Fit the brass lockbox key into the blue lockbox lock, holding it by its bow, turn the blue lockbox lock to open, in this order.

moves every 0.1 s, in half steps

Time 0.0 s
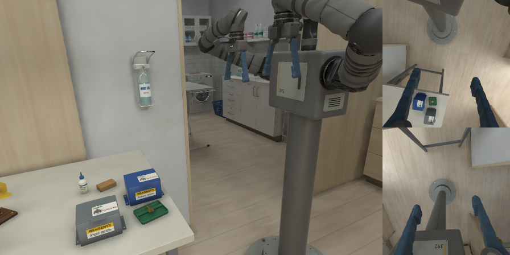C517 R548531524500600500457500590124e522487601 L577522466500600500544500410124e601491394

hold
L493504497
L485512495498500502492
L463528487497498505500
L439546480496498509492
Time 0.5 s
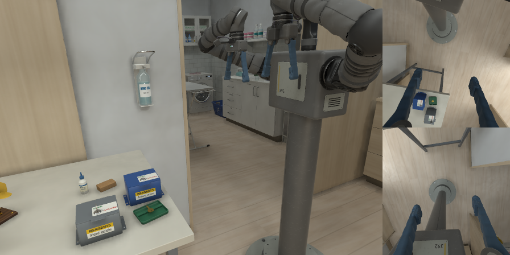C517 R548531524500600500457500590124e522487601 L575523465499600500544500410116e601492394

L412566469494496511500
L390582461493496514492
L375592456491496516500
L368598453489496518491e477552496
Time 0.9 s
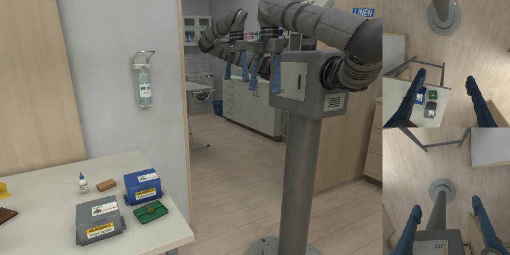C517 R548531524500600500457500590124e522487601 L561533460494600497545500411101e600498392

L366600451487494519500e471556500
L366602451488494521492
L364602452488494521500
L364600452490496520491
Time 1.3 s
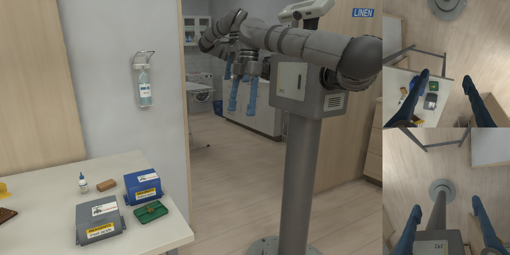C517 R548531524500600500457500590124e522487601 L539549453485598490548499412084e595506393

L364600452490496520500
L364600454490496520492e463564518
L366602451488494521500e460568522
L364602454488494521492e458570527
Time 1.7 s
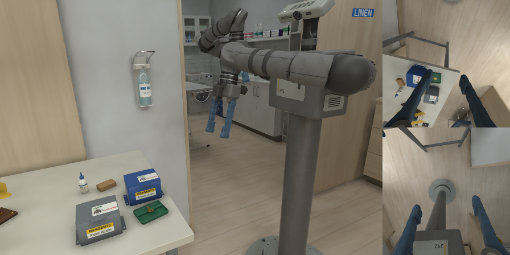C517 R548531524500600500457500590124e522487601 L515568444475595484551499414068e589516396

L364602452488494521500e457556531
L364600454490496520491e456550535
L366602453490496520500e455540540
L369604455490496520492e452546546
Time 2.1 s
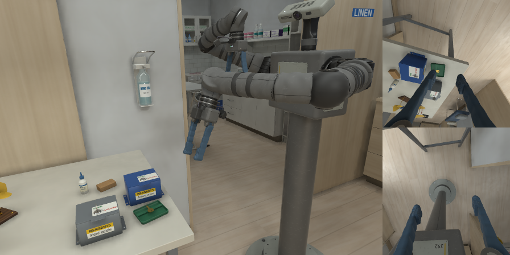C517 R548531524500600500457500590124e522487601 L493584437467591477554498416051e581524401

L371610456490496520500e449552553
L376614461490496520494e449556561
L387612465490496520500e452558565
L403606472489496518500e454552566
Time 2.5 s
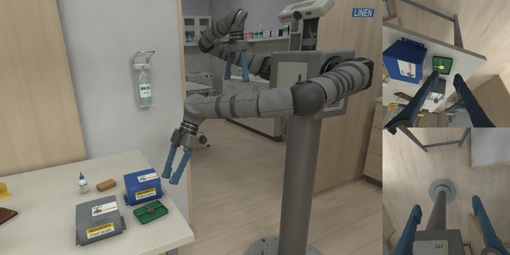C517 R548531524500600500457500590124e522487601 L473602430459587471556499417037e573532411

L425586480491496516500e465546558
L446562486
L468536492
L483518497499500504497
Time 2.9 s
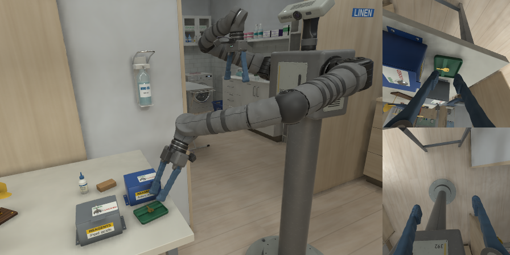C517 R548531524500600500457500590124e522487601 L462614427455583467558499418037e568539420

L494508499499500504500
hold
hold
hold
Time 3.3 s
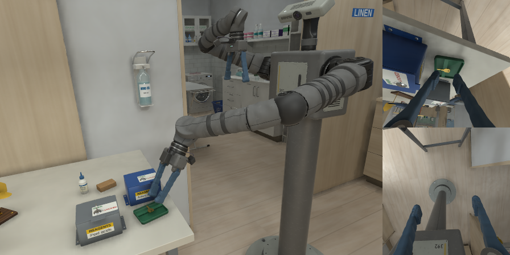C517 R548531524500600500457500590124e522487601 L462615427453582467558500418034e568540420

hold
hold
L500510500
L500520500
L500532500
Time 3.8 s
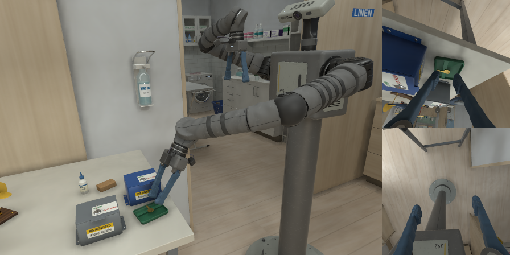C517 R548531524500600500457500590124e522487601 L462617427453582467558500418034e568540420

L502536498
L502536500e496508509
L500530498500500500513e496502509
L500520500
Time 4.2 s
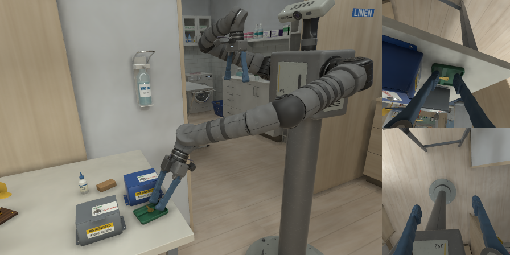C517 R548531524500600500457500590124e522487601 L462622427453582467558500418034e567542422

L500510500
hold
hold
hold
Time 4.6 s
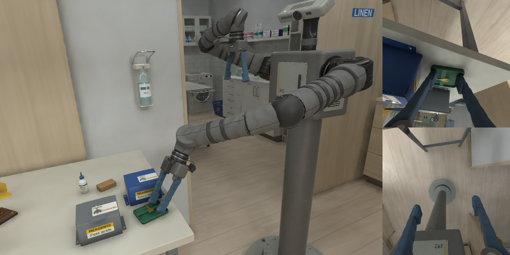C517 R548531524500600500457500590124e522487601 L462623427453582467558500419047e567542422

hold
L504500499500498500500
L508500500500492500500
L514500499500484500500
L520500500500476500500e490486510
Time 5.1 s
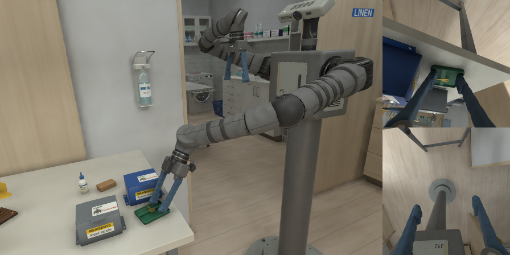C517 R548531524500600500457500590124e522487601 L463623427455582464562500422047e567542422

L524500499500472500500e487478515
L528500498500470500500
L524500497500474500500
L516500497500480500500
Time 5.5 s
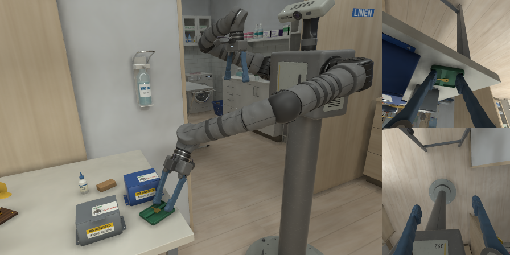C517 R548531524500600500457500590124e522487601 L467623426461582458573500432047e565539424

L510500498
hold
hold
L500500500500500500490
hold
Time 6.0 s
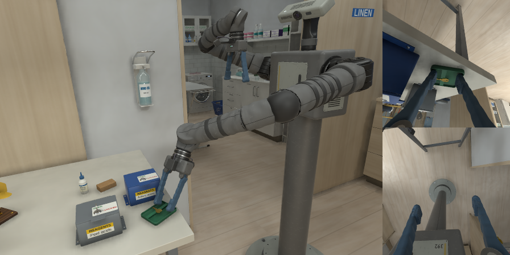C517 R548531524500600500457500590124e522487601 L468623426462582457576500435047e565539425

hold
hold
hold
hold
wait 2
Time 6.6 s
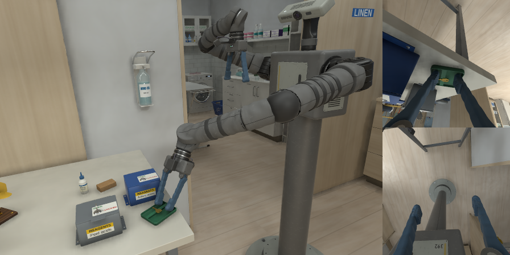C517 R548531524500600500457500590124e522487601 L468623426462582457576500435037e565539425

L500488500
L500478498502498500497
L500474498516488501500
L499480496533476502500
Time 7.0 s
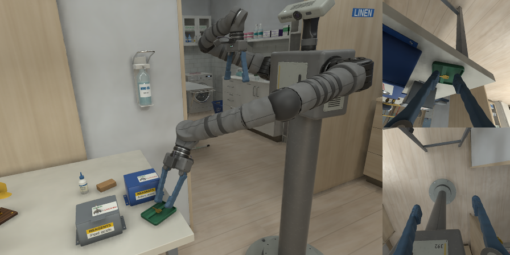C517 R548531524500600500457500590124e522487601 L468620426463584459578503437034e565538424

L499486496552462504500
L497490495564452506500
L495492495573446506500
L495492495576444505500
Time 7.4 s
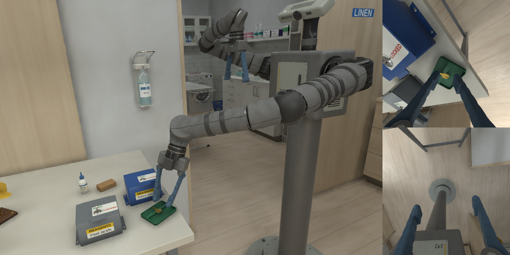C517 R548531524500600500457500590124e522487601 L468619425469593482591523465034e567539421

L495494493579444507500
L494494491579444507500
L494496491579442507500
L494496491579442507497
